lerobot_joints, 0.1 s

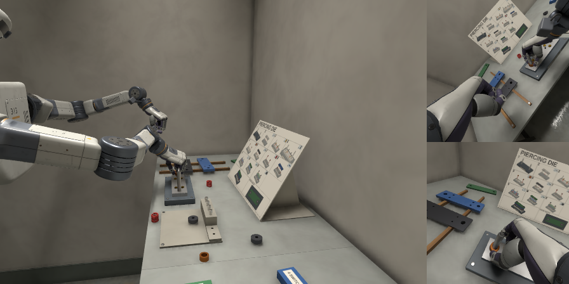R joints 72 -1 -86 75 32 -69 98, 617 170 839, 9 34 -93, 99 -14 5, 10, tips 15 29 124, 15 63 125, 6 45 64, -10 42 58, -21 41 52. L joints 60 70 -46 97 86 -69 -7, 567 382 964, 0 0 -100, -88 48 0, 0, tips 35 -65 102, 21 -42 64, 5 -40 64, -10 -38 58, -22 -38 55. Torso joints 622. Base. Camera 431 -903 1209, 30 93 -22, 95 -31 0
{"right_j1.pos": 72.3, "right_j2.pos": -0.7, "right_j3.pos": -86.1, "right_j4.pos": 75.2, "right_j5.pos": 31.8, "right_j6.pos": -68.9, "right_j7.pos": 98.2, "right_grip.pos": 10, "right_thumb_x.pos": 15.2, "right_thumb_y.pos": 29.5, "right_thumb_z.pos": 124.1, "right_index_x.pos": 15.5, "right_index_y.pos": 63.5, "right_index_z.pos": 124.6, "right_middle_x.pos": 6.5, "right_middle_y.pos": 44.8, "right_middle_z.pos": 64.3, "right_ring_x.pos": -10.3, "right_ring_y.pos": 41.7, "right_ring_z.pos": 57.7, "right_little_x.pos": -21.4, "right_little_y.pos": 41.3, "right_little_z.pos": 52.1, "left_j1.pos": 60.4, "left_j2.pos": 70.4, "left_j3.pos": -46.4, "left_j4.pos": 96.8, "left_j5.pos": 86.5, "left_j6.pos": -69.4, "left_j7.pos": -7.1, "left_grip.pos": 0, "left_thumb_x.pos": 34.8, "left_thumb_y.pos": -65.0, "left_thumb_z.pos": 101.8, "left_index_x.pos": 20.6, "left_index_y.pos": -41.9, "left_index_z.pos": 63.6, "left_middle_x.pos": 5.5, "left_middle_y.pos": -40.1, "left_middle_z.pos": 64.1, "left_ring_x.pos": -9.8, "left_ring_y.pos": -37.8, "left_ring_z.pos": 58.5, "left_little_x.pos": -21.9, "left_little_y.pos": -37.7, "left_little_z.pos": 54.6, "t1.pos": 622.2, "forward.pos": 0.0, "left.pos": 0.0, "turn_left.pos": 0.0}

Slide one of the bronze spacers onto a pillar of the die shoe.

{"right_j1.pos": 71.6, "right_j2.pos": -0.5, "right_j3.pos": -86.2, "right_j4.pos": 75.0, "right_j5.pos": 31.0, "right_j6.pos": -68.0, "right_j7.pos": 98.6, "right_grip.pos": 0, "right_thumb_x.pos": 15.5, "right_thumb_y.pos": 35.0, "right_thumb_z.pos": 122.9, "right_index_x.pos": 16.1, "right_index_y.pos": 58.4, "right_index_z.pos": 123.3, "right_middle_x.pos": 6.4, "right_middle_y.pos": 44.9, "right_middle_z.pos": 64.3, "right_ring_x.pos": -10.5, "right_ring_y.pos": 41.9, "right_ring_z.pos": 57.6, "right_little_x.pos": -20.8, "right_little_y.pos": 40.9, "right_little_z.pos": 52.3, "left_j1.pos": 60.4, "left_j2.pos": 70.4, "left_j3.pos": -46.4, "left_j4.pos": 96.8, "left_j5.pos": 86.4, "left_j6.pos": -69.4, "left_j7.pos": -7.1, "left_grip.pos": 0, "left_thumb_x.pos": 34.0, "left_thumb_y.pos": -66.0, "left_thumb_z.pos": 102.4, "left_index_x.pos": 20.7, "left_index_y.pos": -41.9, "left_index_z.pos": 63.6, "left_middle_x.pos": 6.0, "left_middle_y.pos": -40.3, "left_middle_z.pos": 64.4, "left_ring_x.pos": -9.8, "left_ring_y.pos": -37.8, "left_ring_z.pos": 58.3, "left_little_x.pos": -21.5, "left_little_y.pos": -37.7, "left_little_z.pos": 55.3, "t1.pos": 622.3, "forward.pos": 0.0, "left.pos": 0.0, "turn_left.pos": 0.0}
